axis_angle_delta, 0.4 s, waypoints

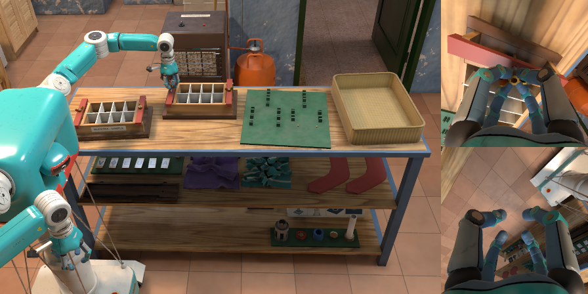R 298 -402 212, 0 0 -100, 0 100 0, 34, tips 0 -24 123, 24 0 123, 0 24 123, -24 0 123. L 423 613 119, 0 0 -100, -92 39 0, 11, tips 0 12 122, 13 0 122, 0 -12 122, -12 0 122. Base. Camera 775 -1111 1240, -6 75 -65, 100 5 -4

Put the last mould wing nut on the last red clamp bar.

right position: 0.0 0.0 0.0; gripper: 3.5; thumb: 0.0 0.0 0.0; index: 0.0 0.0 0.0; middle: 0.0 0.0 0.0; ring: -0.1 0.0 0.0
left position: 0.1 0.0 -0.3; gripper: 0.0; thumb: 0.1 -1.0 -0.6; index: -1.6 0.0 -0.8; middle: 0.3 1.5 -0.8; ring: 1.2 0.0 -0.7
base: 0.0 0.0 0.0
